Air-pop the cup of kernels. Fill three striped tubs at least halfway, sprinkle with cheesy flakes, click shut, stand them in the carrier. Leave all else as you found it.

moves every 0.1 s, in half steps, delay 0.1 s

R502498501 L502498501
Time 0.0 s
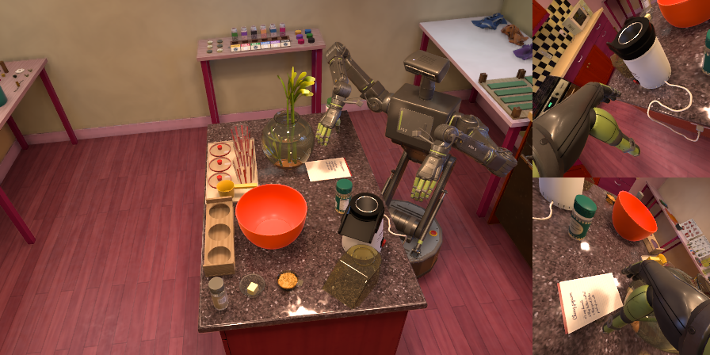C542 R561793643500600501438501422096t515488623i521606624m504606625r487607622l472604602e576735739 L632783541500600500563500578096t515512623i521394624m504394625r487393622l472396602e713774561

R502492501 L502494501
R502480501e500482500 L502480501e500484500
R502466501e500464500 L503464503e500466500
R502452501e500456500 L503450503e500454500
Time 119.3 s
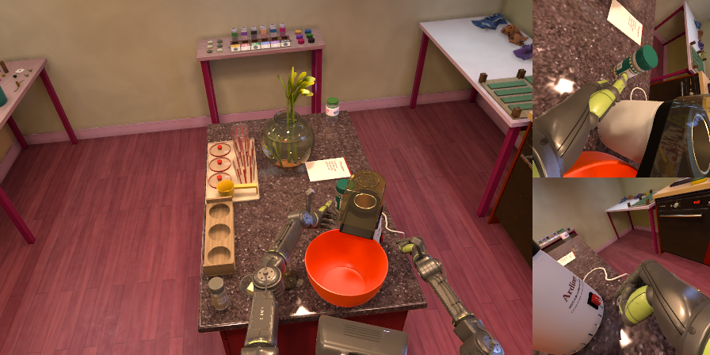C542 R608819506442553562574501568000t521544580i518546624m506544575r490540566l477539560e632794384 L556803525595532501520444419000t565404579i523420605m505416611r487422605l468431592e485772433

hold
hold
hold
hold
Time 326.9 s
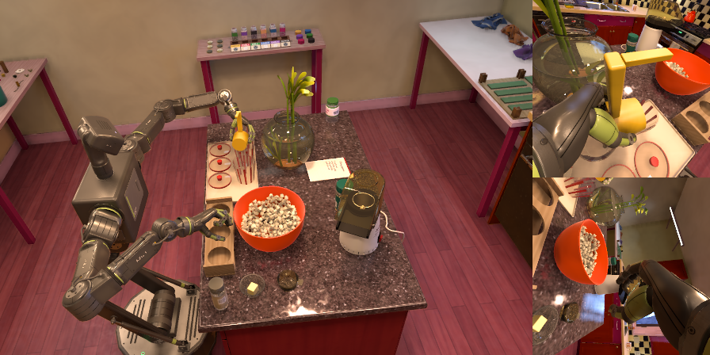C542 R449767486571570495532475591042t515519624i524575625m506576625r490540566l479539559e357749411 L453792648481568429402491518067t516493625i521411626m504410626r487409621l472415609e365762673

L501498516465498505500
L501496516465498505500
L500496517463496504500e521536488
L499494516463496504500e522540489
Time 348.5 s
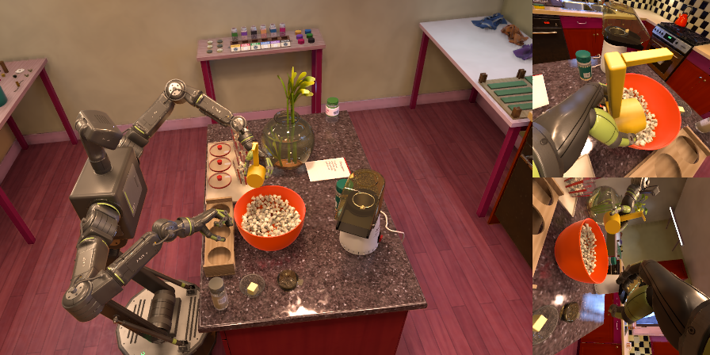C542 R449767485571570495532475591042t515519624i524575625m506576625r490540566l479539559e358748411 L475779565479570432402488518067t517493625i521411626m504410626r487410621l472415609e397716634

L528504397520492509500e539510405
Re498502506 L531502397522492513500e537516406
Re498504506 L531502397526490516500e530528409
Re497506508 L540508377529490518500e536544389
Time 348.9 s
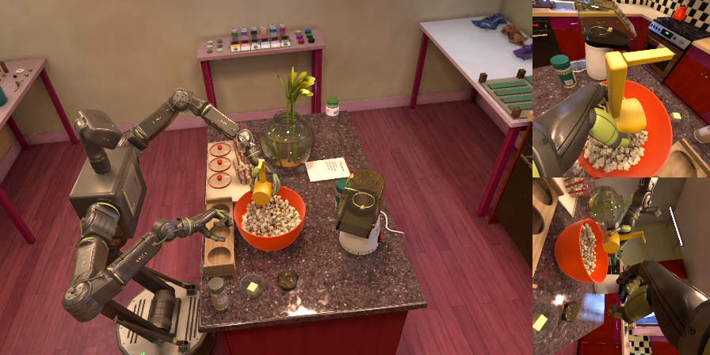C542 R449767485571570495532474591042t515519624i524575625m506576625r490540566l479539559e357748411 L480781545479573435403489519067t517493625i521411626m504410626r487410621l472415609e405715616

Re497502508 L550520335534492521500e549562354
Re495502507 L554546304535494527500e559586332
Re495502507 L541586309531496536500e563608344
Re497502508 L533622323528498544500e565632358
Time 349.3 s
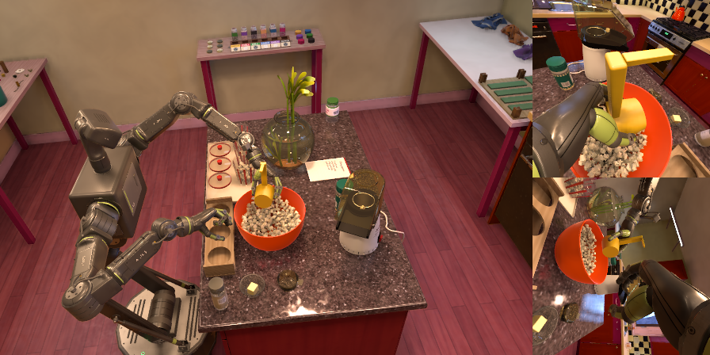C542 R449767486571570495532475591042t515519624i524575625m506576625r490540566l479539559e358748411 L482782542479573435403489520067t517493625i521411626m504410626r487410621l472415609e407716612

Re497502508 L500624395524498549500e539616427
Re495502507 L501570488525490542500e517572493
Re495502507 L495528507525492534500e506540502
Re495502507 L501498506e501518498
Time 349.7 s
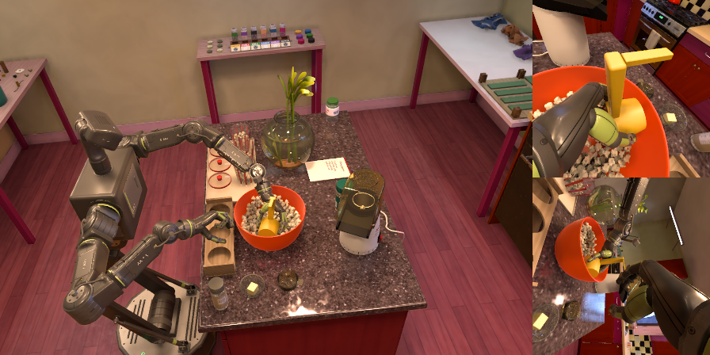C542 R450767484571571495532474591042t515519624i524575625m506576625r490540566l479539559e358748410 L484806519466568435406478526067t517493625i521411626m504410626r487410621l472415609e417738593

Re495504507 Le499514494
Re495504507 Le500516493
Re495502507 Le499516494
Re497502508 Le500514497
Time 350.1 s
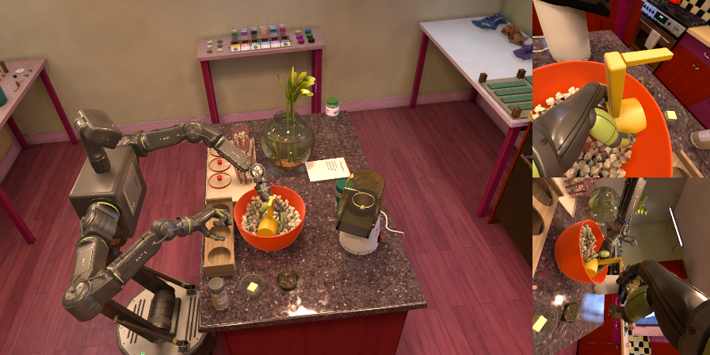C542 R448767486571570495532474591042t515519624i524575625m506576625r490540566l479539559e357748411 L484806520466567435406478526067t517493625i521411626m504410626r487410621l472415609e417738593

Re497502508 Le498514499
Re497502508 Le501508498
Re495502507 Le500508497
L496506502497502500500
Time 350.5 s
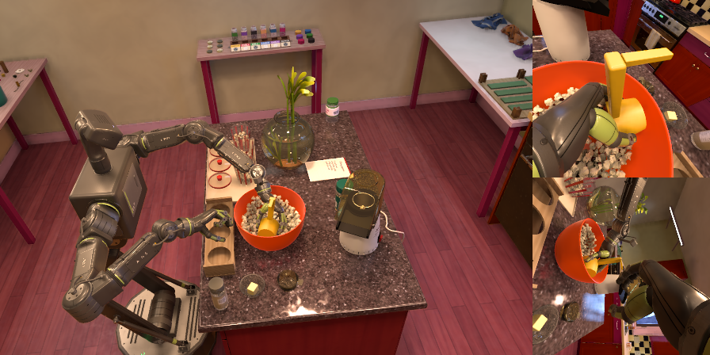C542 R449767485571570495532474591042t515519624i524575625m506576625r490540566l479539559e358748410 L484807520466567435406478526067t517493625i521411626m504410626r487410621l472415609e417738593

L495526504495504504500
L494546508494504508500
L496552512494504508500
L496552517497504505500e508560510
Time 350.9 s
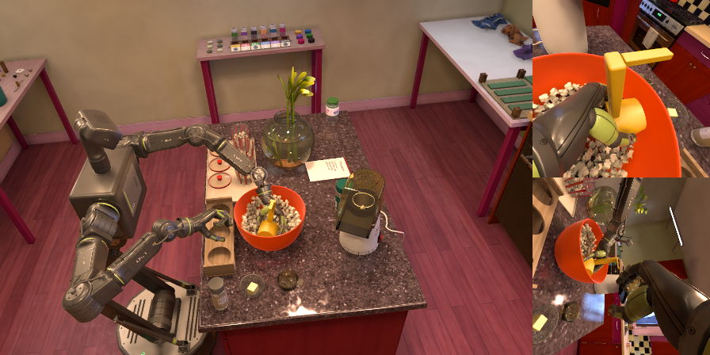C542 R449767485571570495532474591042t515519624i524575625m506576625r490540566l479539559e358748411 L483812521462565434407476529067t517493625i521411626m504410626r487410621l472415609e419744594

L493548524499502504500e505552518
R496498502 L491540533505502503500e503532517
L490526539514504498500
L486518544521506495500
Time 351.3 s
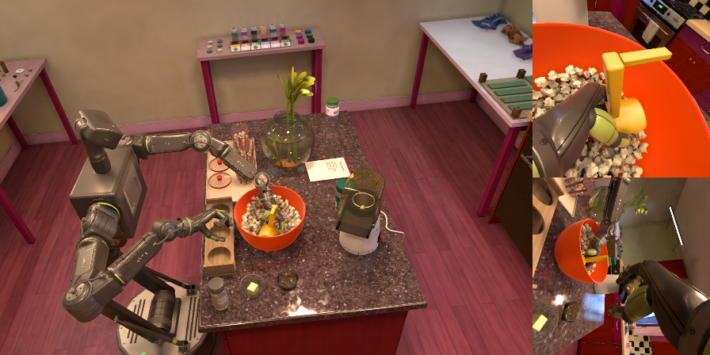C542 R449767485571570495532475591042t515519624i524575625m506576625r490540566l479539559e358748410 L482823525458563434409472531067t517493625i521411626m504410626r487410621l472415609e420754597

L487514550522510496500
L492510553521514498500
L494512557520516499500
L495510555520516499500
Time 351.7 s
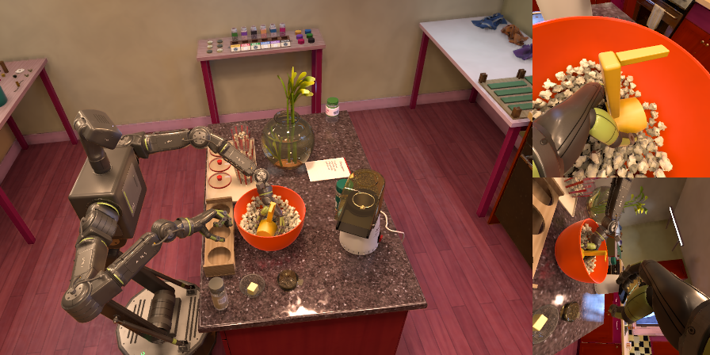C542 R449767485571570495532474591042t515519624i524575625m506576625r490540566l479539559e358748410 L481825536456573447410470533067t519494625i522411626m504411626r487410621l472415609e419750599

L499504550522514493500i499517499r500504500
L500500539519510491500
L500500522512506494500
hold
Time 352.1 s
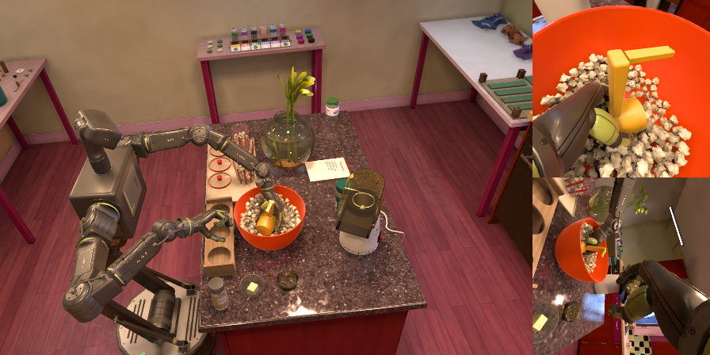C542 R449767485571570495532475591042t515519624i524575625m506576625r490540566l479539559e358748411 L481826545455581462413469537067t519494625i522411626m504411625r487411621l472415609e419748601

L497500505
hold
hold
hold
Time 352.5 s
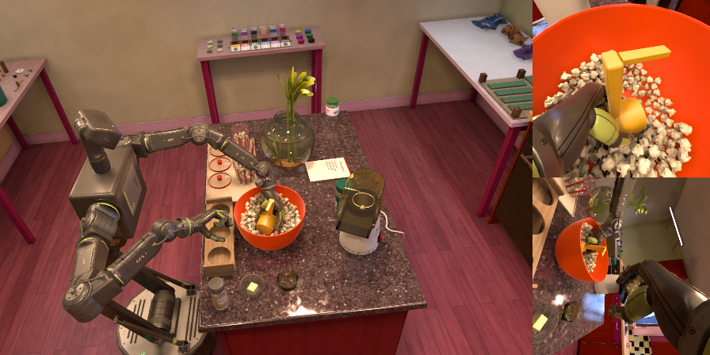C542 R449767485571570495532474591042t515519624i524575625m506576625r490540566l479539559e358748410 L481826546455582464413469538067t519494625i522411626m504411625r487411621l472415609e419747601

hold
hold
hold
hold
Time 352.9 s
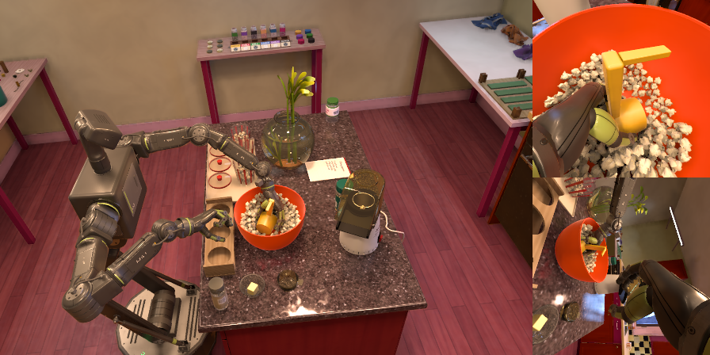C542 R449767485571570495532474591042t515519624i524575625m506576625r490540566l479539559e358748411 L481826546455582464413469538067t519494625i522411626m504411625r487411621l472415609e419747601

hold
hold
hold
hold
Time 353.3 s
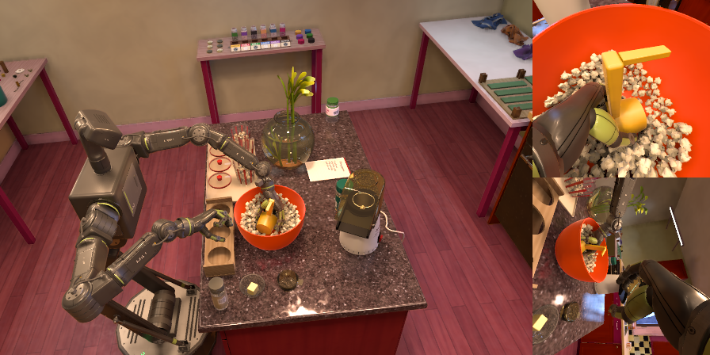C542 R449767485571570495532474591042t515519624i524575625m506576625r490540566l479539559e358748411 L481826546455582464413469538067t519494625i522411626m504411625r487411621l472415609e419747601

hold
hold
hold
hold
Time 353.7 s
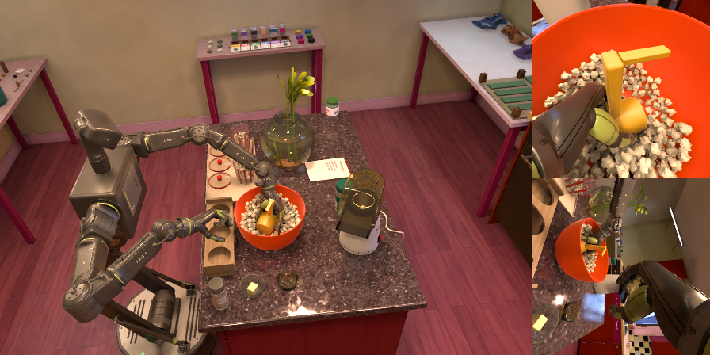C542 R449767485571570495532474591042t515519624i524575625m506576625r490540566l479539559e358748410 L481826546455582464413469538067t519494625i522411626m504411625r487411621l472415609e419747601

hold
hold
hold
hold
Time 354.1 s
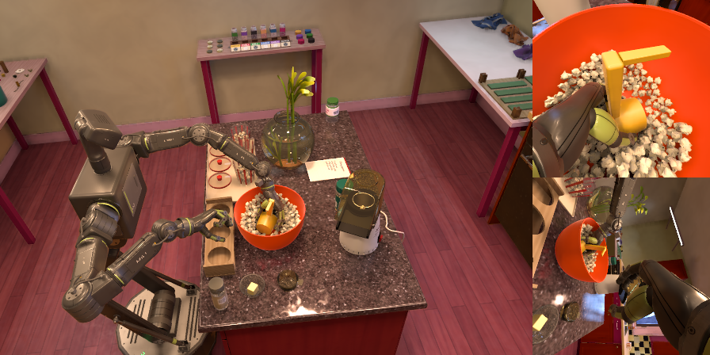C542 R449767485571570495532474591042t515519624i524575625m506576625r490540566l479539559e358748410 L481826546455582464413469538067t519494625i522411626m504411625r487411621l472415609e419747601

hold
hold
hold
hold
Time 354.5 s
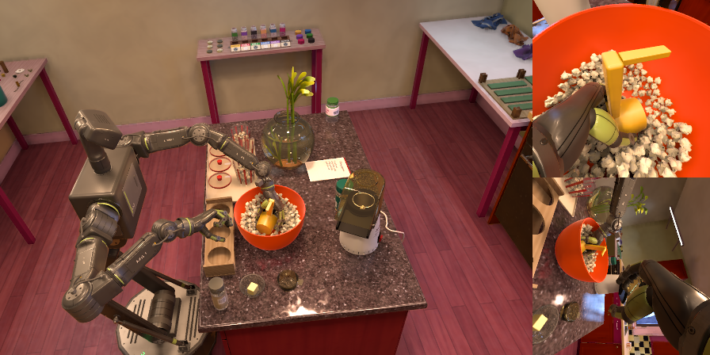C542 R449767485571570495532474591042t515519624i524575625m506576625r490540566l479539559e358748410 L481826546455582464413469538067t519494625i522411626m504411625r487411621l472415609e419747601

hold
hold
hold
hold
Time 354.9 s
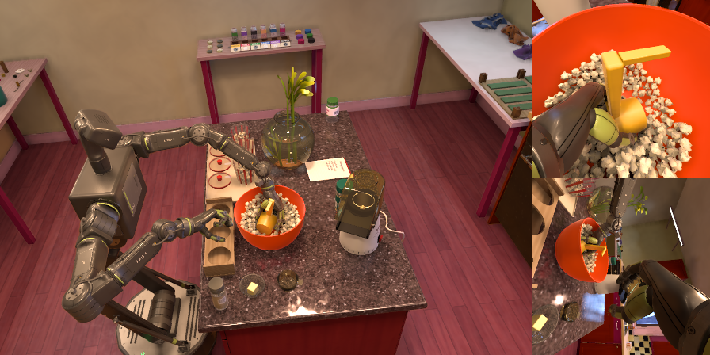C542 R449767485571570495532474591042t515519624i524575625m506576625r490540566l479539559e358748410 L481826546455582464413469538067t519494625i522411626m504411625r487411621l472415609e419747601

hold
hold
hold
hold
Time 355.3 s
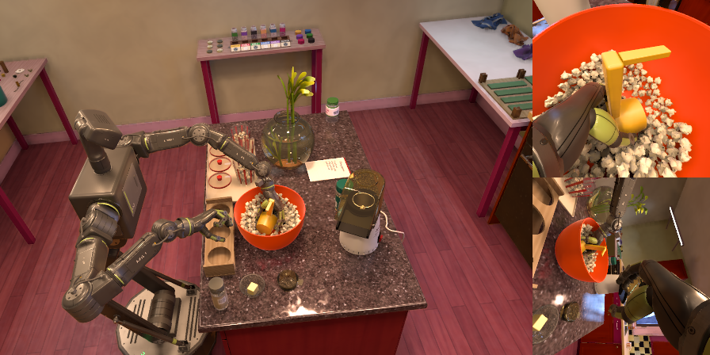C542 R449767485571570495532474591042t515519624i524575625m506576625r490540566l479539559e358748410 L481826546455582464413469538067t519494625i522411626m504411625r487411621l472415609e419747601

hold
hold
hold
hold
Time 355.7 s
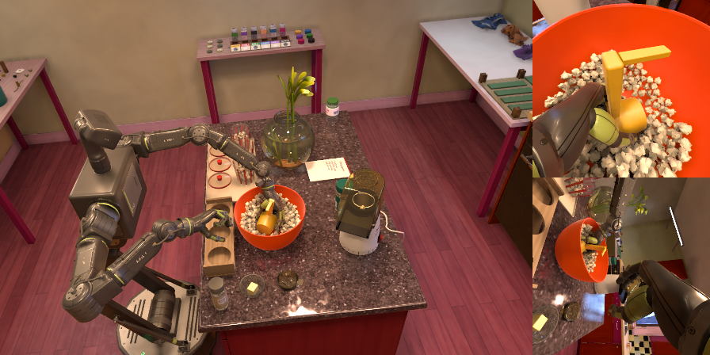C542 R449767485571570495532474591042t515519624i524575625m506576625r490540566l479539559e358748410 L481826546455582464413469538067t519494625i522411626m504411625r487411621l472415609e419747601

hold
hold
hold
hold
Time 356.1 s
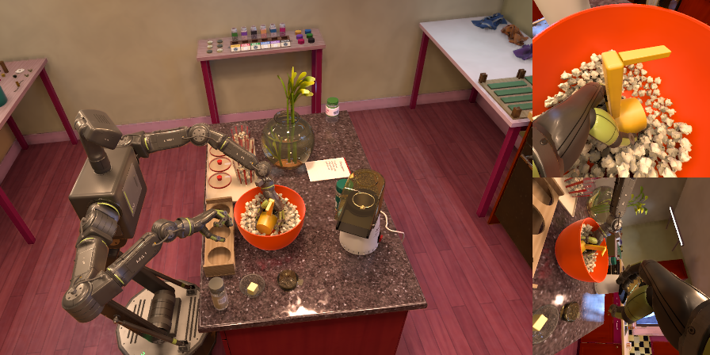C542 R449767485571570495532474591042t515519624i524575625m506576625r490540566l479539559e358748410 L481826546455582464413469538067t519494625i522411626m504411625r487411621l472415609e419747601

hold
hold
hold
hold
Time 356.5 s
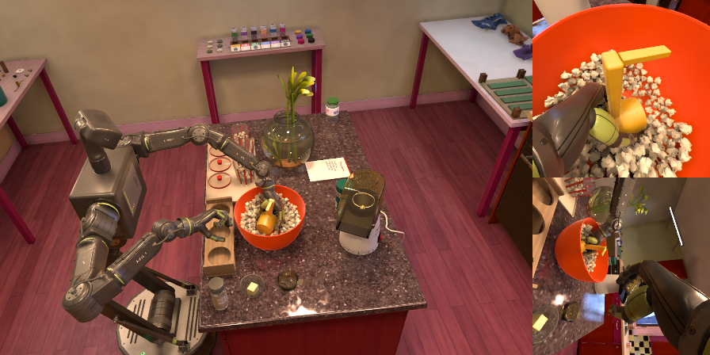C542 R449767485571570495532474591042t515519624i524575625m506576625r490540566l479539559e358748410 L481826546455582464413469538067t519494625i522411626m504411625r487411621l472415609e419747601

hold
hold
hold
hold
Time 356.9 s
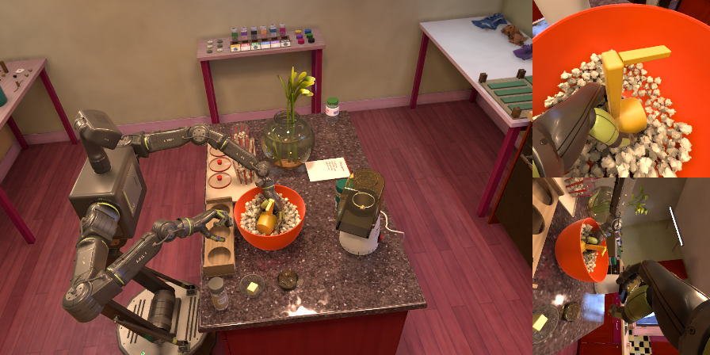C542 R449767485571570495532474591042t515519624i524575625m506576625r490540566l479539559e358748410 L481826546455582464413469538067t519494625i522411626m504411625r487411621l472415609e419747601

hold
hold
hold
hold
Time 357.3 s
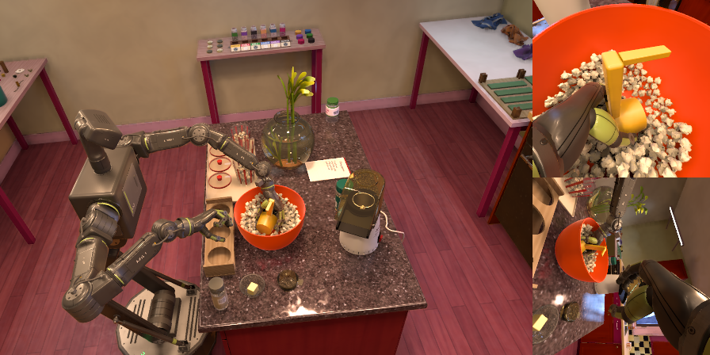C542 R449767485571570495532474591042t515519624i524575625m506576625r490540566l479539559e358748410 L481826546455582464413469538067t519494625i522411626m504411625r487411621l472415609e419747601

hold
hold
hold
hold
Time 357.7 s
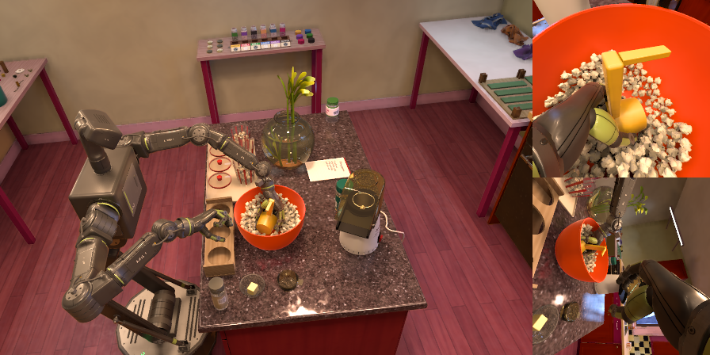C542 R449767485571570495532474591042t515519624i524575625m506576625r490540566l479539559e358748410 L481826546455582464413469538067t519494625i522411626m504411625r487411621l472415609e419747601

hold
hold
hold
hold
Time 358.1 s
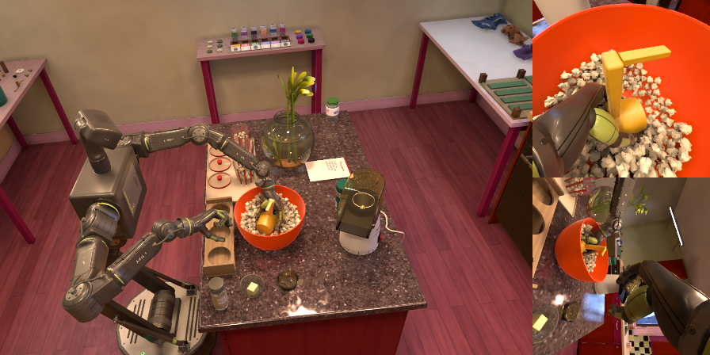C542 R449767485571570495532474591042t515519624i524575625m506576625r490540566l479539559e358748410 L481826546455582464413469538067t519494625i522411626m504411625r487411621l472415609e419747601

hold
hold
hold
hold
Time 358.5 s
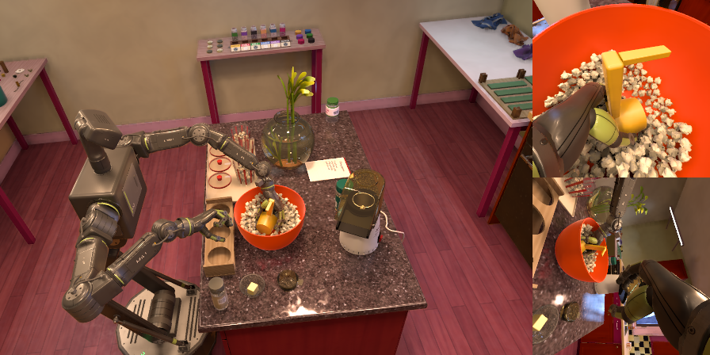C542 R449767485571570495532474591042t515519624i524575625m506576625r490540566l479539559e358748410 L481826546455582464413469538067t519494625i522411626m504411625r487411621l472415609e419747601

hold
hold
hold
hold
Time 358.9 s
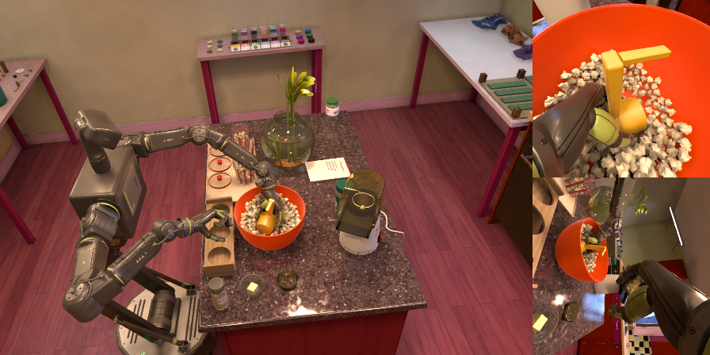C542 R449767485571570495532474591042t515519624i524575625m506576625r490540566l479539559e358748410 L481826546455582464413469538067t519494625i522411626m504411625r487411621l472415609e419747601

hold
hold
hold
hold
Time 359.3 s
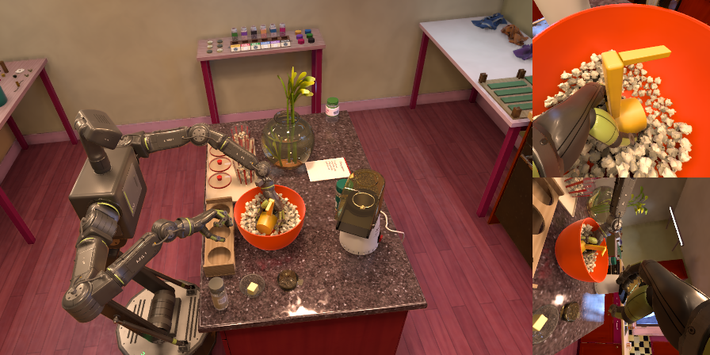C542 R449767485571570495532474591042t515519624i524575625m506576625r490540566l479539559e358748410 L481826546455582464413469538067t519494625i522411626m504411625r487411621l472415609e419747601

hold
hold
hold
hold
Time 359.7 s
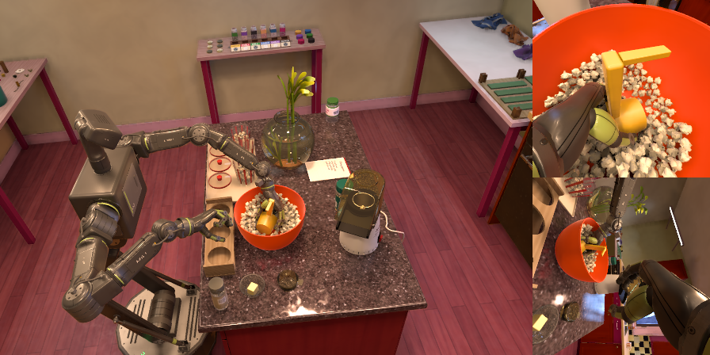C542 R449767485571570495532474591042t515519624i524575625m506576625r490540566l479539559e358748410 L481826546455582464413469538067t519494625i522411626m504411625r487411621l472415609e419747601

hold
hold
hold
hold
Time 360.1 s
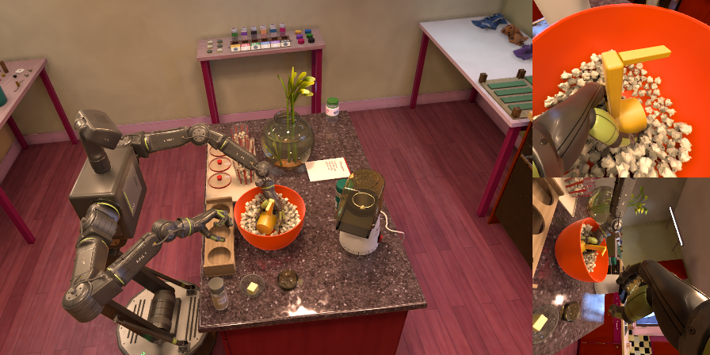C542 R449767485571570495532474591042t515519624i524575625m506576625r490540566l479539559e358748410 L481826546455582464413469538067t519494625i522411626m504411625r487411621l472415609e419747601

hold
hold
hold
hold
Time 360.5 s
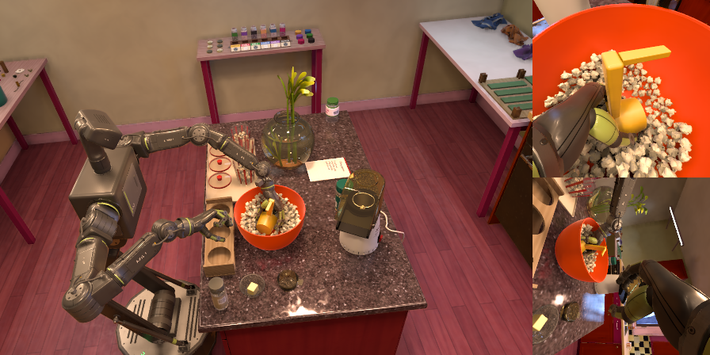C542 R449767485571570495532474591042t515519624i524575625m506576625r490540566l479539559e358748410 L481826546455582464413469538067t519494625i522411626m504411625r487411621l472415609e419747601

hold
hold
hold
hold
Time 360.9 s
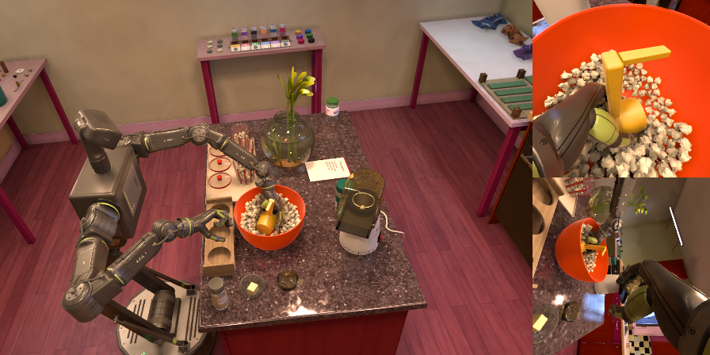C542 R449767485571570495532474591042t515519624i524575625m506576625r490540566l479539559e358748410 L481826546455582464413469538067t519494625i522411626m504411625r487411621l472415609e419747601

hold
hold
hold
hold
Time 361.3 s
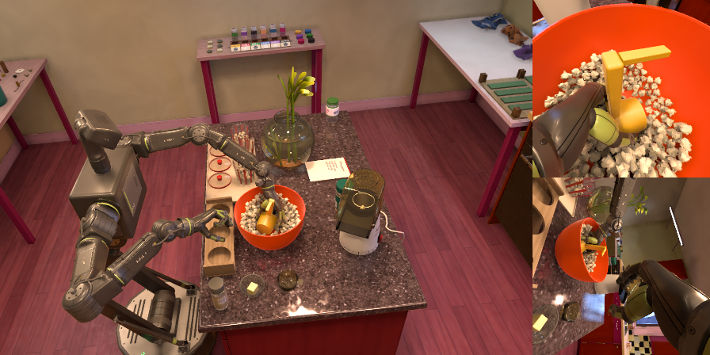C542 R449767485571570495532474591042t515519624i524575625m506576625r490540566l479539559e358748410 L481826546455582464413469538067t519494625i522411626m504411625r487411621l472415609e419747601

hold
hold
hold
L500486497497500498500
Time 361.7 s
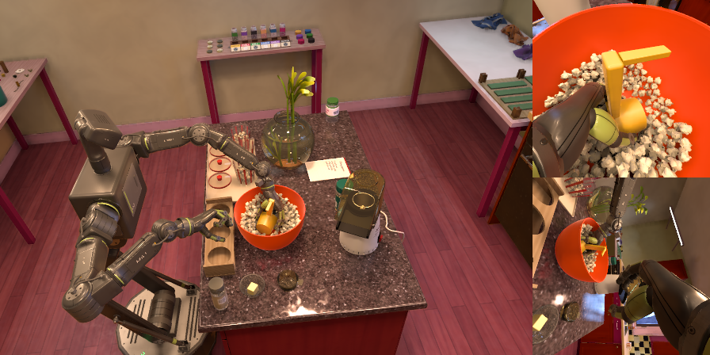C542 R449767485571570495532474591042t515519624i524575625m506576625r490540566l479539559e358748410 L481826546455582464413469538067t519494625i522411626m504411625r487411621l472415609e419747601

L501466491492502497500e500498514
L504436483485504494500e498492523
L506414477480506491500e496488527
L506402470478506487500
